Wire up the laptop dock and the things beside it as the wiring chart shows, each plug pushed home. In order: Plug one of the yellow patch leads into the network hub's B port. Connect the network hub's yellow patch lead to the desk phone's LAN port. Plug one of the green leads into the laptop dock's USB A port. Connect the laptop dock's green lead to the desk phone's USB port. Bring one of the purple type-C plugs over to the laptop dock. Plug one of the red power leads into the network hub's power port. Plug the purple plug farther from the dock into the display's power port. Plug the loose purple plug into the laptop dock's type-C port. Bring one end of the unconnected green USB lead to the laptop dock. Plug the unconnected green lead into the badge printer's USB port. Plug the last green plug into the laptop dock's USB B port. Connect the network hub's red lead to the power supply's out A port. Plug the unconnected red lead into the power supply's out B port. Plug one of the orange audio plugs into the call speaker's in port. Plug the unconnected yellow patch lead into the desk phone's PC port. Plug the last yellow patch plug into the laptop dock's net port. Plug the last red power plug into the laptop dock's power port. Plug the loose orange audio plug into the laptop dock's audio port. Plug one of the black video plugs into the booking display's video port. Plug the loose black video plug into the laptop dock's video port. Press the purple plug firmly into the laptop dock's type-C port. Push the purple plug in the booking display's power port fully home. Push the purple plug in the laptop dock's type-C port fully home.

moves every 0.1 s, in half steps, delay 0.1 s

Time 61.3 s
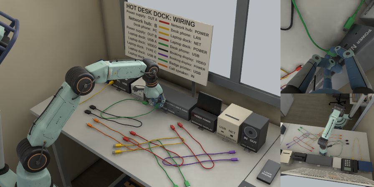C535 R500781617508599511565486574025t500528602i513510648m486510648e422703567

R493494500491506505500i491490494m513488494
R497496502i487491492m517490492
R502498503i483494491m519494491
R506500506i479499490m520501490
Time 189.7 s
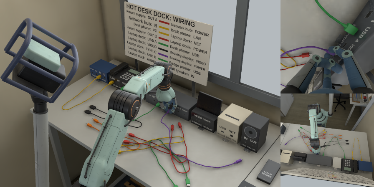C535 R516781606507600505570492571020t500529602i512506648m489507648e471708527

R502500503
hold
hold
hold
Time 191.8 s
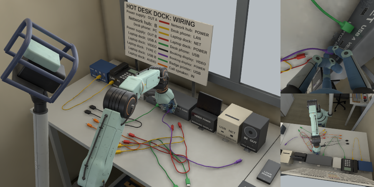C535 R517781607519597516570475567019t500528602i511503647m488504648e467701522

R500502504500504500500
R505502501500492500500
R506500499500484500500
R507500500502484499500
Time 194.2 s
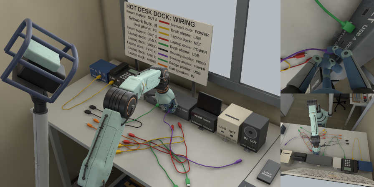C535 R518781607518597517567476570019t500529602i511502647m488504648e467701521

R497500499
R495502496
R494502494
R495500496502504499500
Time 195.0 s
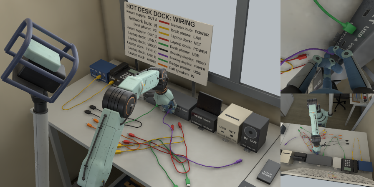C535 R516782606519597517569475568020t500528602i511505647m488507648e467700520

R505500504
hold
hold
hold
R499500498
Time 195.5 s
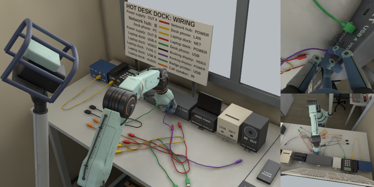C535 R517782606518597516569475568020t500529602i511505647m488507648e467700521

R495500496500500500500
R498498497492500502500
R502496499484500505500
R503498501
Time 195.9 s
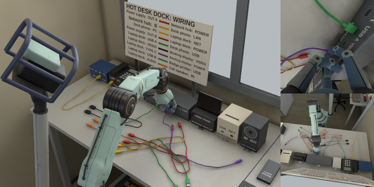C535 R516781605517598513569479569020t500528602i511505647m488507648e467701521

R502500499497500502500
hold
hold
hold
R500504500
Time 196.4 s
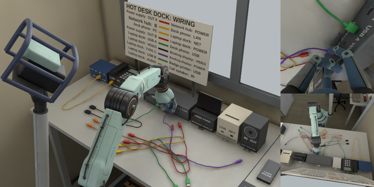C535 R517781605516598510570482569020t500529602i511505647m488507648e468703523

R501506502
R502504503
R502502503
R502500503
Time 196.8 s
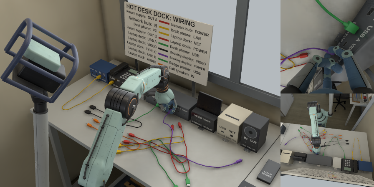C535 R517782606516598510570482569020t500528602i511505647m488507648e468704524

R505500504
hold
hold
hold
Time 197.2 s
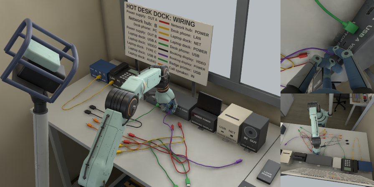C535 R517782606516598509570482569020t500529602i511504647m488506648e468704524

R501500502502502499500
R502500503502504499500
R500500504501506497500
hold
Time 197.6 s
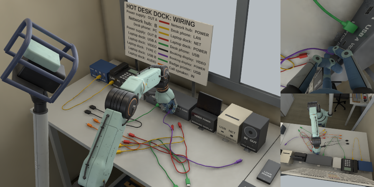C535 R517782606516598510571481568019t500528602i511504647m488506648e468704524

R504500502503496498500
R506498499503490498500
R506498499502486499500
R505500501502486499500
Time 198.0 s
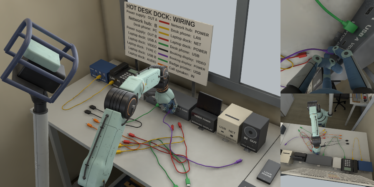C535 R517782606517598512568480570019t500529602i511504647m488506648e468703523

R504500502502498499500
R500500504502510499500
R499500505502514499500
R499500505500516500500
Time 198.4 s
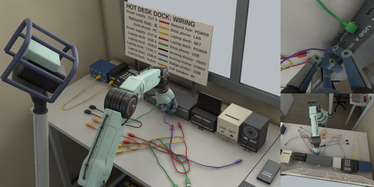C535 R517782606518598512568479570019t500529602i511503647m488505648e468703523

R499500505500516500500
R500500507500516500500
R499500505502516499500
R500502504502514499500
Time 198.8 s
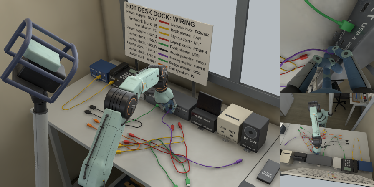C535 R517782607519598510576479561019t500528602i511503647m488505648e467704524

R502500503500502500500
R504500502500492500500
R504500500500486500500
R506500499500484500500
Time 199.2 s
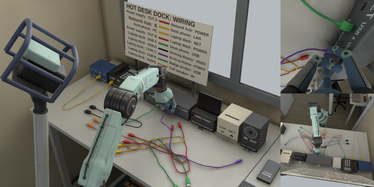C535 R517782607519598510576479561019t500529602i511503647m488505648e467704525

R506502499500484500500
R506500499502484499500
R506500499502484499500
R506500499500486500500
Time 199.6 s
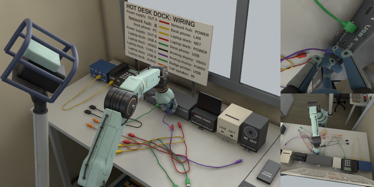C535 R517782606518598512568479570019t500528602i511503647m488505648e468703523

R504500502500498500500
R501500506500512500500
R500500507500518500500
R500500507502518499500
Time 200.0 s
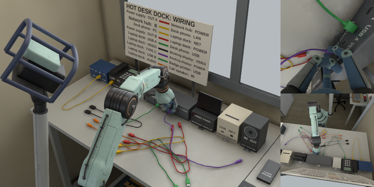C535 R517782606518598512569479569019t500529602i511503647m488505648e468703523

R499502505502514499500
R500502504500510500500
R502500503500502500500
R504500502502496499500
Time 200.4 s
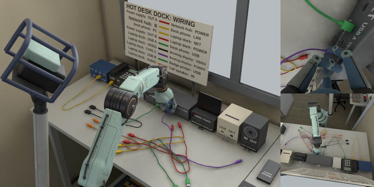C535 R517782607519598510575479563019t500529602i511503647m488505648e468704524

R504500502502494499500
R504502502500494500500
R504502502500496500500
R504500502
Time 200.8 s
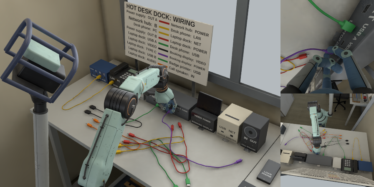C535 R517782607518598511573479566019t500528602i511503647m488505648e468703524

hold
hold
R498502497
R493502492
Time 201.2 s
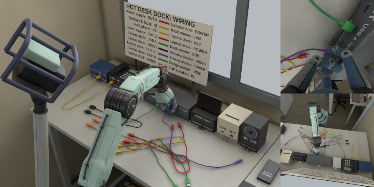C535 R517782607518598511572479566019t500529602i511503647m488505648e468703524

R488502488498500501500
R484504484498498504500
R482510485493496511500
R483514491489494518500
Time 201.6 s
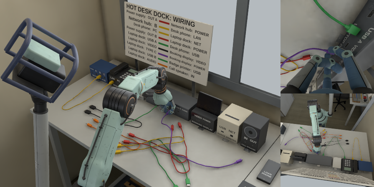C535 R514783604516598510572481567020t500528602i511505647m488507648e467701522

R488518495489496518500
R494518497492498514500
R496514498
R500508500499498503500
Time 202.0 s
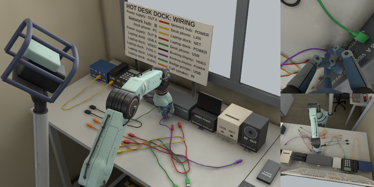C535 R512786603505600504572494569020t500529602i511505647m488507648e469705525

hold
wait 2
R500502500
R498506501500502500500
R498508501
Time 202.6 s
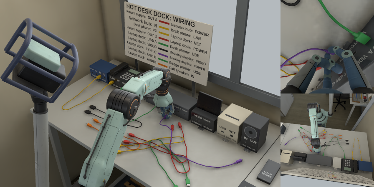C535 R512787603504600504571494570020t500528602i511505647m488507648e469706525

R500508500
R501506502
R501506502
R500500500
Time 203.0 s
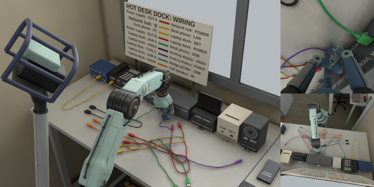C535 R511788603504600504572494569020t500528602i511505647m488507648e470706526

hold
hold
hold
hold
hold
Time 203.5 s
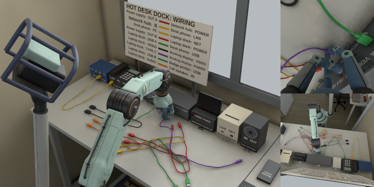C535 R511788603504600504572494569020t500529602i511505647m488508648e470706526

Ri502501500m497500497
Ri504502500m493502497
Ri505503500m491502498
Rm495501498
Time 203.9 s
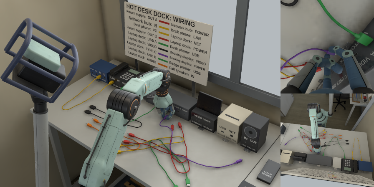C535 R511788603504600504572494569023t500528602i513506648m485508646e470706526

Ri500501500m502499500
Ri498500499m505499501
Rm505499501
hold
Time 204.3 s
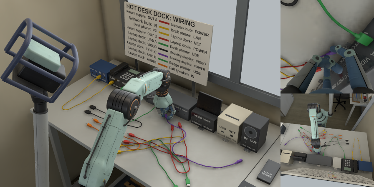C535 R511788603504600504572494569027t500529602i515508647m483509646e470706526

Rm502499500
Ri499500500
hold
hold
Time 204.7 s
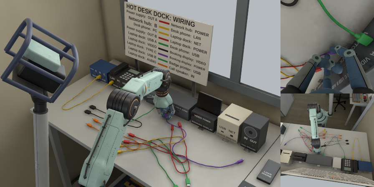C535 R511788603504600504572494569025t500529602i514508647m485508647e470706526

Ri498500500
R500500500500494500500i497500500
R502500496500482500500
R504500495500474500500i497499500
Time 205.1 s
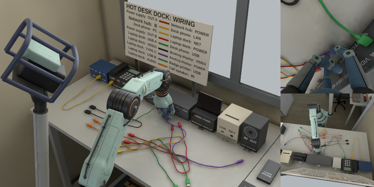C535 R511788603504600504569494572024t500528602i513508647m485508647e470706526

R504500495500474500500
R502502496498480501500i501500500
R501504497
R500506500500498500500
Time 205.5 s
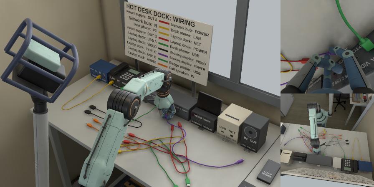C535 R512789602503600504556495583023t500529602i512507647m486508647e470706525

R500506500
R500500500i502501500
Ri503502500
hold
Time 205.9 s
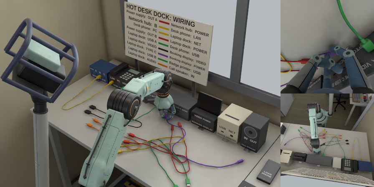C535 R512789602503600504556495583024t500528602i513507647m486508646e470706525

Ri500501500
Ri499500500
Ri499499500
hold
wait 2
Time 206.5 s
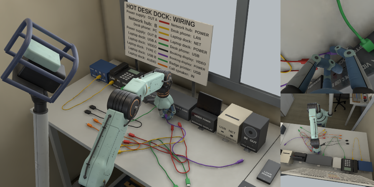C535 R512789602503600504556495583024t500528602i514508647m486508646e470706525

R500498500
hold
R500500500
hold
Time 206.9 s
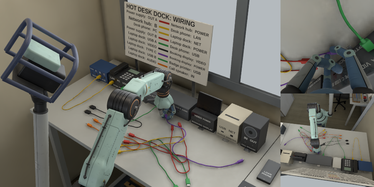C535 R512789602503600504556495583024t500529602i514507647m486508646e470706525

hold
hold
Ri493497500m507496500
hold
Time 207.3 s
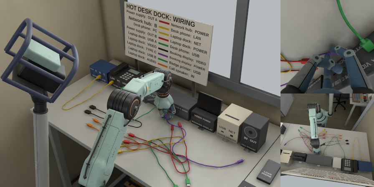C535 R512789602503600504556495583024t500528602i514507647m486508646e470706525

Ri492496500
Ri490496498
Ri489496496m506497498
Ri490497496m508496497
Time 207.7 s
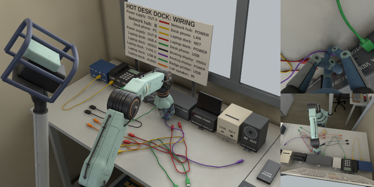C535 R512789602503600504556495583015t500528602i507503647m491505647e470706525

Ri495501497m509495496
Ri498504498m510495496
Ri501507498m511495495
Ri503509498m510496494
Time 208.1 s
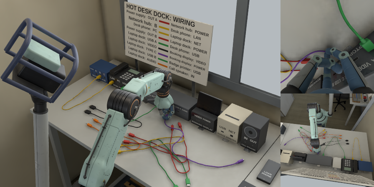C535 R512789602503600504556495583011t500528602i505501646m493504647e470706525

Ri503510499m507495493
Ri501510501m504494493
Ri497508503m498496498
Ri497497502m495502503
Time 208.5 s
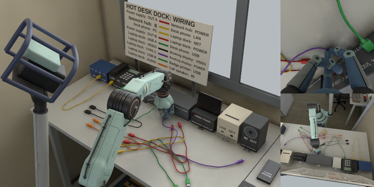C535 R512789602503600504556495583013t500529602i510510645m500501642e470706525

Ri496489501m494504505
Ri496482499
Ri498485499m498502502
Ri499497499
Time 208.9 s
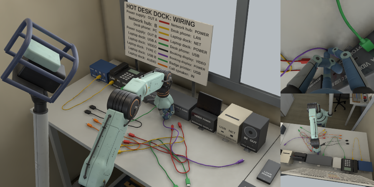C535 R512789602503600504556495583013t500528602i507504648m493502646e470706525

Ri500505500
Ri501509499
Ri502512499
Ri503514499
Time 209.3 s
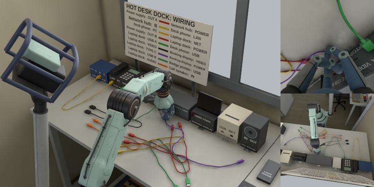C535 R512789602503600504556495583012t500529602i506500646m493505646e470706525

Ri502508500
Ri500498501
Ri499493501
hold
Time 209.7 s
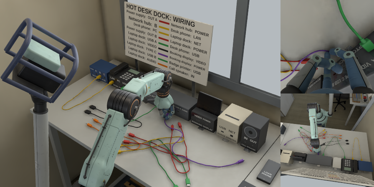C535 R512789602503600504556495583017t500528602i508510646m493504647e470706525

hold
hold
hold
hold
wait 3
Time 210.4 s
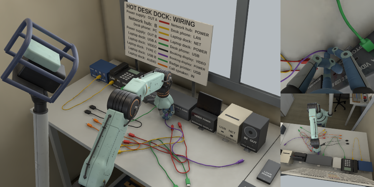C535 R512789602503600504556495583014t500529602i508505647m492504647e470706525

R500500500500486500500
R500500500500470500500
R497498499500466500500
R497498499500468500500
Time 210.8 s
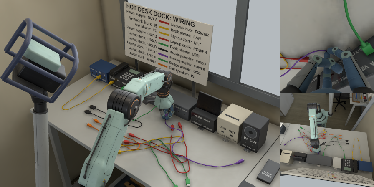C535 R512789602502600505543495590014t500528602i507505647m492504647e470706525

R498500501500480500500
hold
R500500500
hold
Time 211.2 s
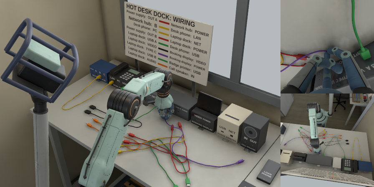C535 R512789602502600505532495594014t500529602i507504646m492504647e470706525

hold
hold
Ri508504500m493505500
hold
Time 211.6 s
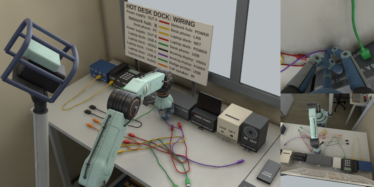C535 R512789602502600505533495594014t500529602i508504646m492504647e470706525

hold
hold
hold
Rm499500500
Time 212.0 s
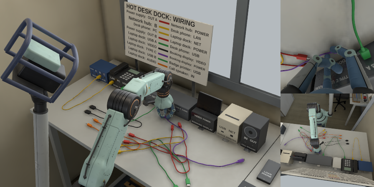C535 R512789602502600505533495594025t500528602i515508646m486508647e470706525

hold
hold
hold
R498500497500494500500
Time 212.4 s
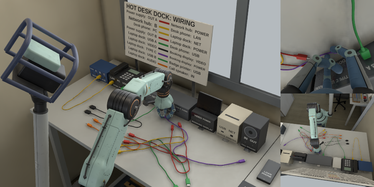C535 R512789602502600505533495594026t500529602i515508647m485509647e470706525

R498502492500490500500
R495502487500484500500
R493500483500476500500
R491498480500468500500
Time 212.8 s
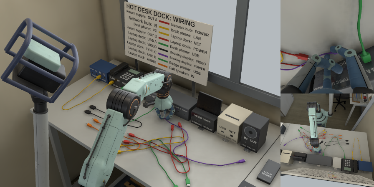C535 R511789600501600505523495597026t500529602i515508647m485509647e470704523

R491500477498464501500
R491500477498464501500
R492500479500466500500
R493498481500464500500
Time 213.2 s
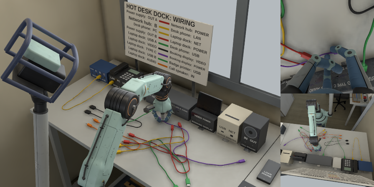C535 R509789595500600505496495600026t500528602i515508647m485509647e469701520

R493500483500464500500
R496500489500468500500
R499500494500474500500
R501500497500486500500
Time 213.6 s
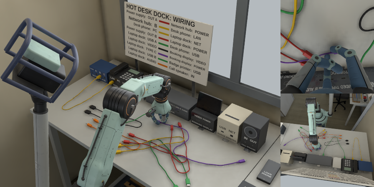C535 R508789592498600505471494595026t500529602i515508647m485509647e468698517

hold
hold
R497486506
R492474514498494501500
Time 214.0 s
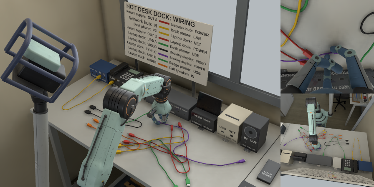C535 R508788592498600505467494594026t500528602i515508647m485509647e468698517

R488476519498470501500
R487484521499446498500
R486488520499440498500
R488490516500446500500
